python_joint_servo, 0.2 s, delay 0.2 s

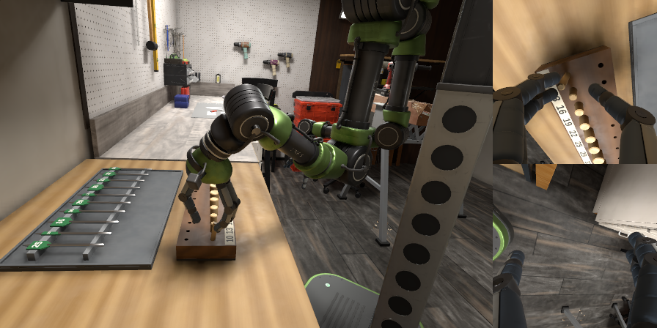R joints 5 -10 100 12 -106 19, 416 -230 691, 37 -5 -93, 84 -41 36, 126, tips 0 -75 146, 12 74 147, -12 74 147. L joints 72 -3 123 32 -94 135, 249 558 875, 1 0 -100, 95 30 0, 37, tips 0 26 146, 12 -26 147, -12 -29 146. Torso joints 594. Base. Camera -89 927 1177, 53 -78 -34, -81 -58 6
right.servo_j([0.088, -0.180, 1.753, 0.212, -1.849, 0.332])
right.gripper.move(0.126)
right.move_thumb(0.000, -0.075, 0.146)
right.move_index(0.012, 0.074, 0.147)
right.move_middle(-0.012, 0.074, 0.147)
left.servo_j([1.265, -0.058, 2.155, 0.560, -1.633, 2.357])
left.gripper.move(0.037)
left.move_thumb(0.000, 0.026, 0.146)
left.move_index(0.012, -0.026, 0.147)
left.move_middle(-0.012, -0.029, 0.146)
torso.move(0.594)
base.move(0.000, 0.000, 0.000)

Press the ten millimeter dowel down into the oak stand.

left.servo_j([1.390, -0.114, 2.235, 0.681, -1.653, 2.288])
left.gripper.move(0.036)
left.move_thumb(0.000, 0.027, 0.146)
left.move_middle(-0.012, -0.026, 0.146)
